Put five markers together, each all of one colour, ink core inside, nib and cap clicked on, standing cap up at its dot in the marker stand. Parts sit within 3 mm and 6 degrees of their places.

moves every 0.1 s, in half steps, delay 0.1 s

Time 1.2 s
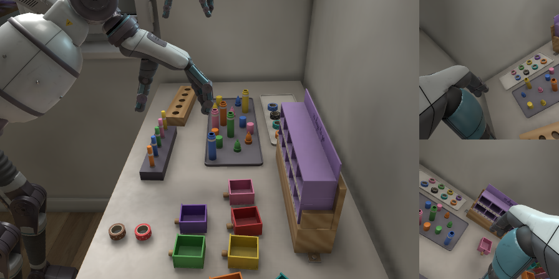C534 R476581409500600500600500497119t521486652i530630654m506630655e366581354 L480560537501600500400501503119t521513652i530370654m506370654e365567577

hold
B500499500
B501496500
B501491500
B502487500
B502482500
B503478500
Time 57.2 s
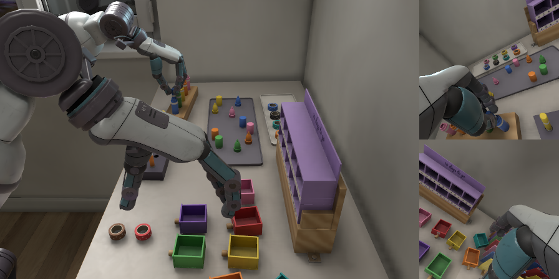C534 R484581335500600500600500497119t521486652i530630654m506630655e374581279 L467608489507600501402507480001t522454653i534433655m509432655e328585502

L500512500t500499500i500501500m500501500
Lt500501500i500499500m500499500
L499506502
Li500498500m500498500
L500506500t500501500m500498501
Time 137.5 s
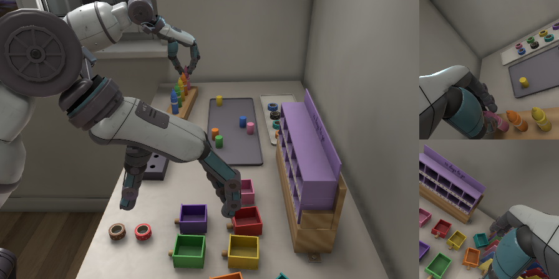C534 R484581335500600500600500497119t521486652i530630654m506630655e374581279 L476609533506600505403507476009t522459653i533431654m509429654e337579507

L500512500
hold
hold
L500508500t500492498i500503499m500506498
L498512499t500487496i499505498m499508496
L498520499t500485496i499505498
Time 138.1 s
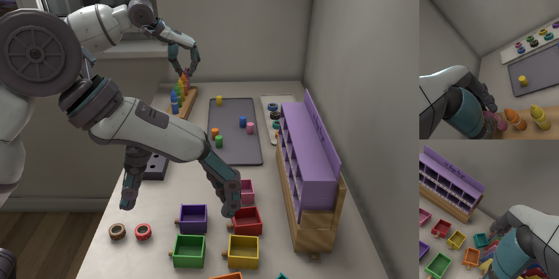C534 R484581335500600500600500497119t521486652i530630654m506630655e374581279 L476610533506600505403507476008t522459653i533431654m509429654e337580506

L498526499t501483495i499506498m499510495
L498530499t501482494i499507498m500511495
L497532501t502481494i498508497m500510496
hold
L500528500t502486496i498506498m500508497
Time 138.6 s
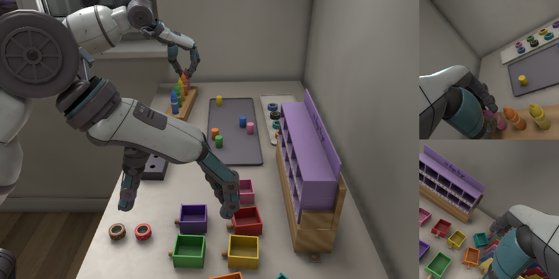C534 R484581334500600500600500497119t521486652i530630654m506630655e374581279 L476611533507600505403508476006t521457652i534432654m509429654e336580506

L500516500t500495499i500502500m500503499
L500504500t500501500i501500500m500499500
L502500501i500500499
L502500501t500501500i500499500m500499500
Li500499500m500499500
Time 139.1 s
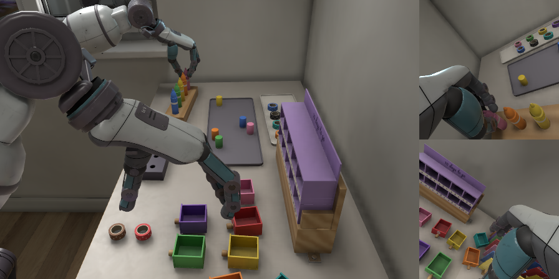C534 R484581335500600500600500497119t521486652i530630654m506630655e374582279 L476611533506600505403507476009t521459653i534431654m509428654e337580506

Lt500503500i500497500m500496500
Lt500505500i500495500m500495500
hold
Lt500502500i500495500m500497500
Li499496500
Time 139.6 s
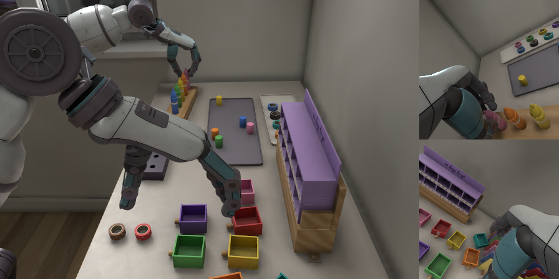C534 R484581335500600500600500497119t521486652i530630654m506630655e374581279 L476611533506600505403507476018t521463653i534426654m509423654e337580506

L501488498t500503500i499493500m500496500
L503472497t500506500i500492500m500493500
L522454486499500502500
L541450472
L564470454497500501500
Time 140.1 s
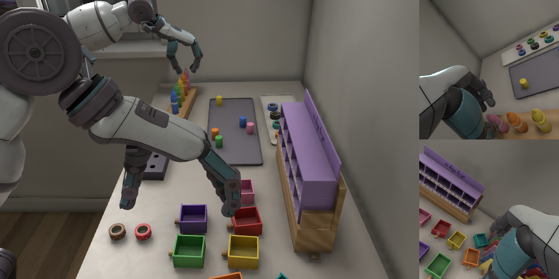C534 R484581335500600500600500497119t521486652i530630654m506630655e374581279 L477606532506600504403506476032t521468653i534416654m509416654e339579507

L576504443
L579534440497502501500
L579546442
L568550449498502499500
L557548456
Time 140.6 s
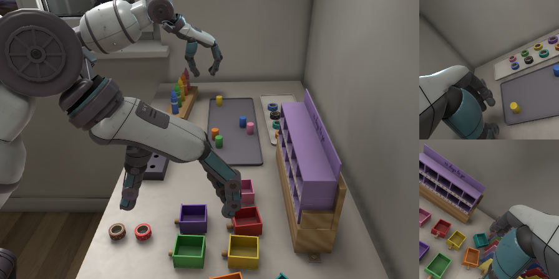C534 R484581335500600500600500497119t521486652i530630654m506630655e374581279 L495607520504600503403505476034t521469653i534415654m509415654e356578500

L540536469498500499500
L528526480
L514514490
hold
hold
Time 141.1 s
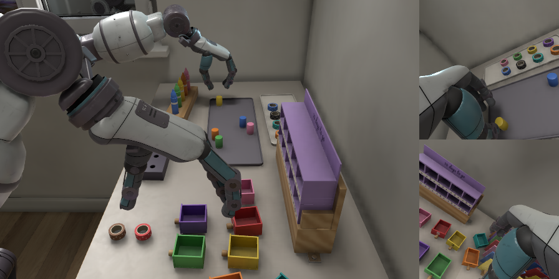C534 R484581335500600500600500497119t521486652i530630654m506630655e374581279 L505615512504600501403504477034t521469653i534415654m509415654e365579494

hold
L500500500
L500506500t500498500i500501500m500502500
L500518500t500496500i500503500m500504500
L498532499
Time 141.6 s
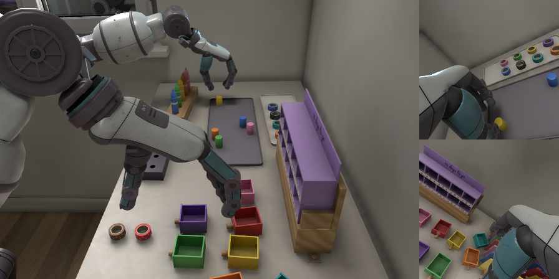C534 R484581335500600500600500497119t521486652i530630654m506630655e374581279 L505616512504600501403505476032t521468653i534416654m509416654e365579494

L498544499i499500500m500501500
L498548499t500502500
L500546500t500502500
L500536500t500497499i500501500m500502499
L501522498t500499500i501500500m500502500
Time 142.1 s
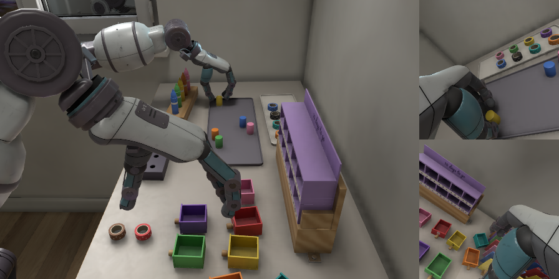C534 R484581335500600500600500497119t521486652i530630654m506630655e374581279 L505626512504600501403504476030t521467653i533417654m509418654e364581491

L498514499t500497501i501503501m500504501
Lm500504501
L500502500t500497500i500504500m500505500
Lt500495500i500506500m500506500
Li500506500m500506500
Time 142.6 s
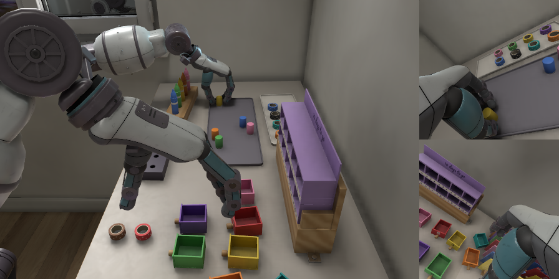C534 R484581335500600500600500497119t521486652i530630654m506630655e374581279 L505628512504600501403505476020t521463653i534421655m509424655e364582491

Lt500496500i500506500m500506500
Lt500501500i500506500m500500499
Li500506500
L496488501t500496499i499501499m500504498
L492472499t501490498i499501499m500506499
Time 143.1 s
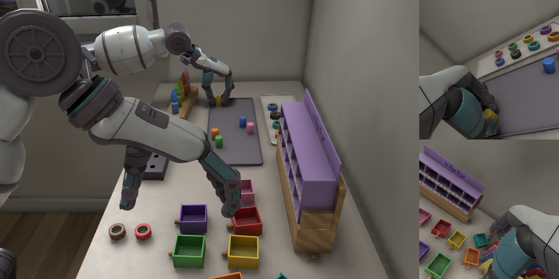C534 R484581335500600500600500497119t521486652i530630654m506630655e374581279 L505628512504600501403504476015t521463654i534429655m509426654e364582491

L477446501500498500500t501489498i499502499
L458428500t501489497m500505498
L440416503500498500500i499505498m500506497e452504524
L430416502500498500500t500489497i499506498m500507497
L426420500t500488497
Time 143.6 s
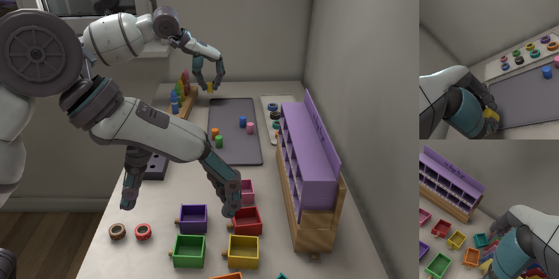C534 R484581335500600500600500497119t521486652i530630654m506630655e374581279 L495613512505600501403505475012t522460653i534428655m509428655e357582495

L422428501499498502500m499507497
L423440502
L427454503499498502500
L441476501499498502500
L458492500499498502500
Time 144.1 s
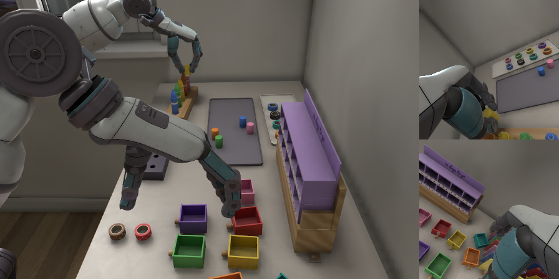C534 R484581335500600500600500497119t521486652i530630654m506630655e374581279 L477598512506600502404506474012t522460653i534428655m509428655e342583501

L478502501
Lt500491498i499504499m500506498
hold
hold
hold
